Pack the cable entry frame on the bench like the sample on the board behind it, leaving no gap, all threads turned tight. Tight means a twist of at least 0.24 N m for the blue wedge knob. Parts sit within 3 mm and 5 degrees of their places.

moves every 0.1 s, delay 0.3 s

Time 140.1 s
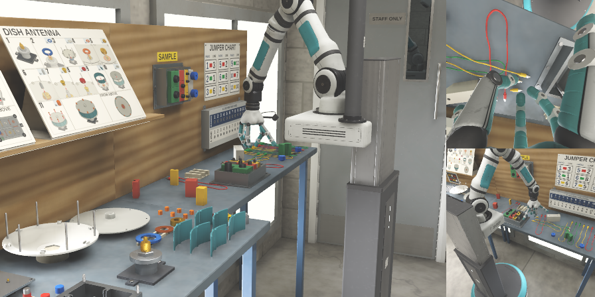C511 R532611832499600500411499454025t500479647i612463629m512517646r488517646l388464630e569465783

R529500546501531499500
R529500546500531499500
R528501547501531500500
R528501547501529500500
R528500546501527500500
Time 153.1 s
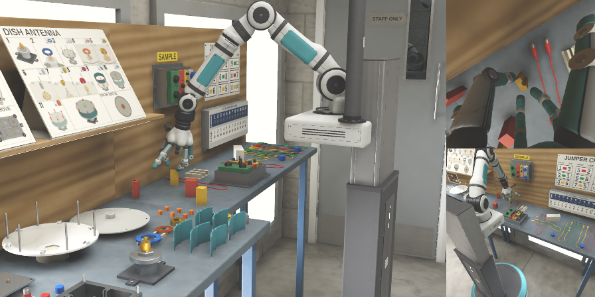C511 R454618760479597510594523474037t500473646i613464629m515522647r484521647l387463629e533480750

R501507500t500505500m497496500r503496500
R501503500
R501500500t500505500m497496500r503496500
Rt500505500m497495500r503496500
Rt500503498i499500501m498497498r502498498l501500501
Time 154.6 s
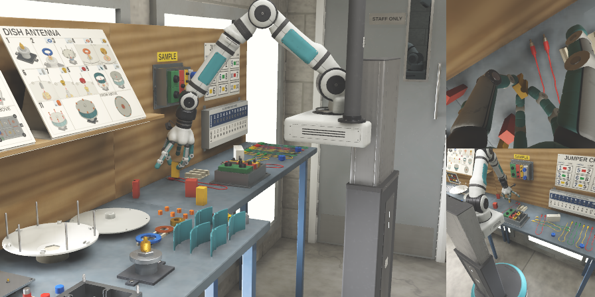C511 R456615759479597510594523473028t500479646i603467637m513518646r486517647l399467638e535478749

R527480505497512500500
R525489512495521500500r503499499l501500500
R522496517493529500500
R520499518492532500500
R518499517492533500500
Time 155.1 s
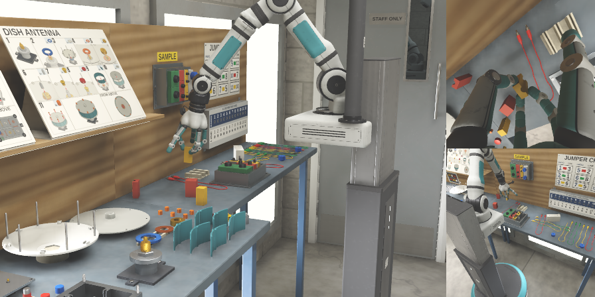C511 R469601758480598509589522460028t500479646i598468640m513518647r487517646l401468640e549466748

R517499515493533499500
R516499514494533499500
R516499514494533499500i499500500m496498498
R515499514494533499500
R514499513494533499500
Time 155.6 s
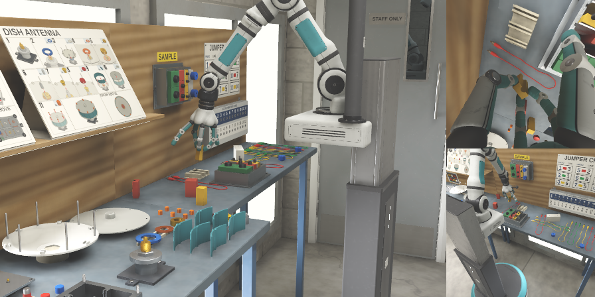C511 R478601767485599506548512413028t500479646i598468641m513518647r487518646l403468640e554463752

R514499512495533498500
R515499512495533498500
R514499513496533498500
R514499513496533498500
R514499512496533498500r504498498
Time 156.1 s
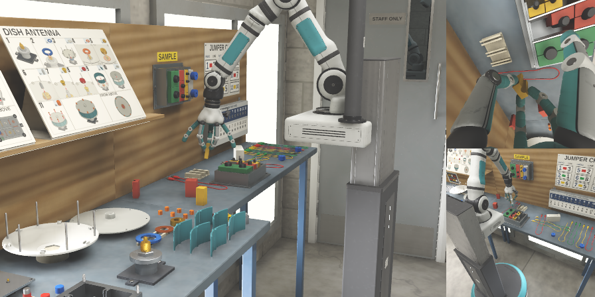C511 R486601774491600503487502401028t500479646i597468641m513518646r487518646l403468640e557462755

R514499513497534498500
R514499513497533498500
R515499513497533497500
R515499513497533497500
R515499514498534497500
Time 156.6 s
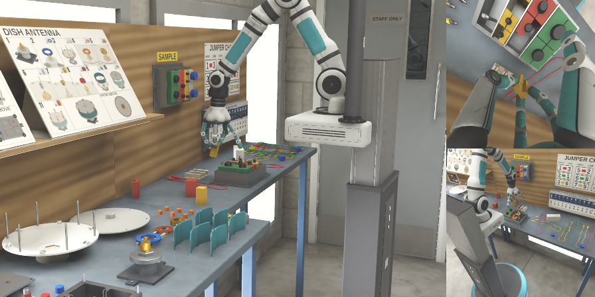C511 R493601781495600500430497429028t500479646i597468641m513518646r487518646l403468640e559461759

R516499514498534496500
R517499515499533496500
R518499516499533496500
R520499517499533497500
R521499518500531497500
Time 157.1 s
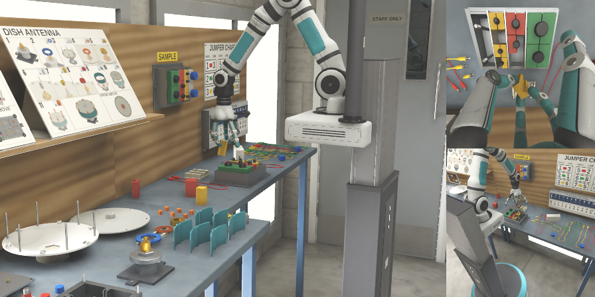C511 R501601788501600497401500485028t500479646i597468641m513518646r487518646l403468640e561461762

R517500515500523497500
R512502511500514498500t500501500m495498498
R506504505500506499500
R503505501
R501504500t500502499
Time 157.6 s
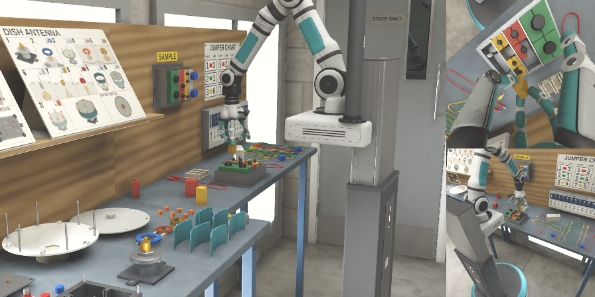C511 R510601796504600494407506537028t500479646i597468641m513518646r487518646l403468640e564461766

hold
R501500500
hold
hold
R500502501496500493500
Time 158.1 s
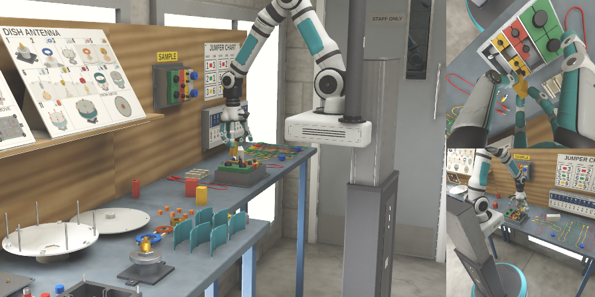C511 R511604797505600494409507540028t500479646i597468641m513518646r487518646l403468640e563462768

R500504501492499486500
R499503501494499490500
Rr505498499
R502503500
R502508500500500500500
R501511500
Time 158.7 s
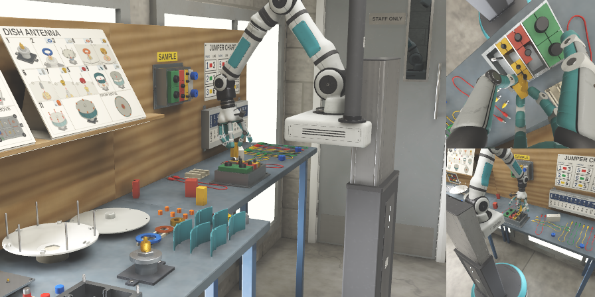C511 R511605797518598487410522538028t500479646i597468641m513518646r487518646l403468640e557466771

R501511500
R501512500
R501514500
R501514500
R501512500
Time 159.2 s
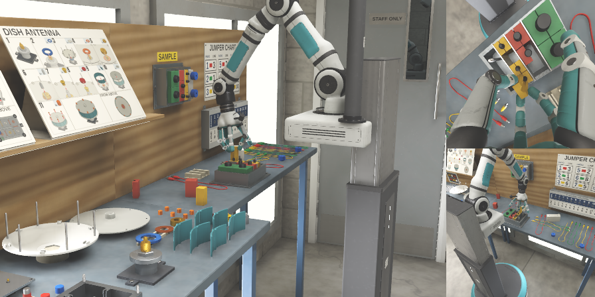C511 R511609797518597487410522538028t500479646i597468641m513518646r487518647l403468640e554468773

R502507500r505498498
hold
hold
hold
Rt500501500m498499499r502499499
